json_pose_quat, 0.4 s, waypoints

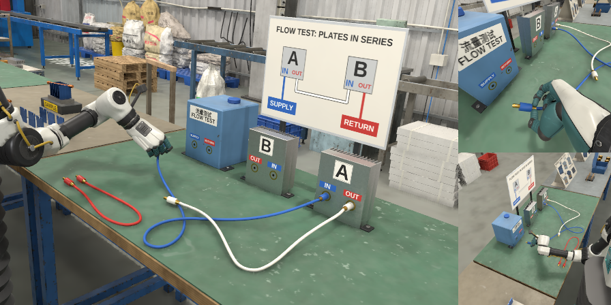R 513 -383 876, 59 3 -81, -15 -98 -14, 0, tips 16 35 107, 21 54 108, 6 45 62, -10 43 56, -22 42 51. Base. Camera -617 -1103 1347, 87 37 -33, 41 -91 7
{"arm": {"position": [0.513, -0.383, 0.876], "rotation": [0.045, -0.947, 0.093, -0.306], "gripper": 0.000, "thumb": [0.016, 0.035, 0.107], "index": [0.021, 0.054, 0.108], "middle": [0.006, 0.045, 0.062], "ring": [-0.010, 0.043, 0.056], "little": [-0.022, 0.042, 0.051]}, "base": [0.000, 0.000, 0.000]}

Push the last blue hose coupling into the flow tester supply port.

{"arm": {"position": [0.546, -0.398, 0.860], "rotation": [0.018, -0.924, 0.200, -0.326], "thumb": [0.019, 0.045, 0.102], "index": [0.021, 0.045, 0.103], "middle": [0.006, 0.045, 0.063], "ring": [-0.011, 0.043, 0.056], "little": [-0.021, 0.041, 0.051]}}
